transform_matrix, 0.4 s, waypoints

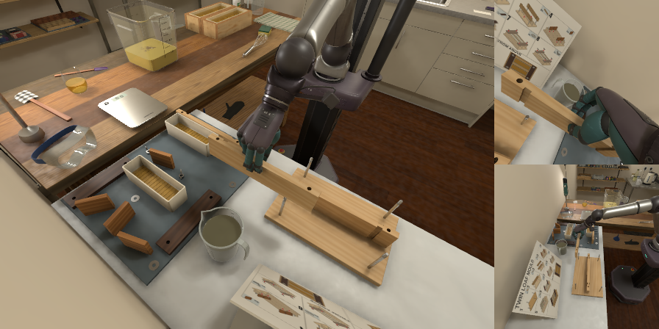R 747 94 202, 1 -1 -100, 100 3 1, 13, tips 15 33 124, 24 61 125, 6 61 125, -10 42 56, -22 42 51. Base. Camera 1076 269 625, -55 -35 -76, -59 80 5
matrix: -0.030 1.000 0.005 0.747 1.000 0.030 -0.008 0.094 -0.008 0.005 -1.000 0.202; gripper: 0.013; thumb: 0.015 0.033 0.124; index: 0.024 0.061 0.125; middle: 0.006 0.061 0.125; ring: -0.010 0.042 0.056; little: -0.022 0.042 0.051
base: 0.000 0.000 0.000

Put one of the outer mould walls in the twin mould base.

matrix: -0.043 0.999 0.012 0.729 0.999 0.043 -0.014 0.262 -0.015 0.011 -1.000 0.201; gripper: 0.000; thumb: 0.017 0.051 0.118; index: 0.023 0.054 0.122; middle: 0.006 0.052 0.121; ring: -0.011 0.042 0.056; little: -0.021 0.042 0.051
